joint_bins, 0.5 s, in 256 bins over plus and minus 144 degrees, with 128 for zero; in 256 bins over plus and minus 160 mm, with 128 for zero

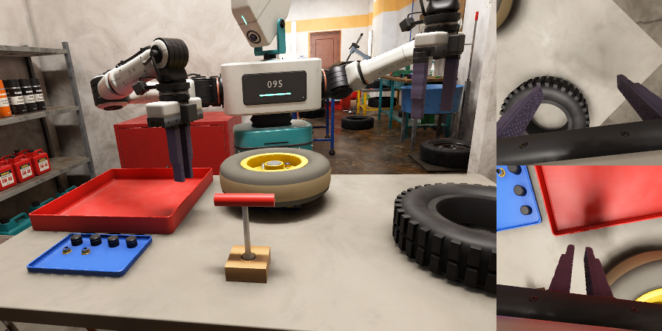R joints 97 50 -80 97 96 -104 -10, 474 -270 974, 1 -1 -100, -84 54 -1, 18. L joints 123 52 -98 87 -71 108 -111, 463 316 1078, 0 1 -100, -53 85 1, 128. Torso joints 303. Base. Camera 1179 -169 1197, -95 6 -29, 8 99 -6

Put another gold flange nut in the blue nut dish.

133 118 127 136 134 130 182 36 128 128 128 128 128 128 128 255 127 128 128 128
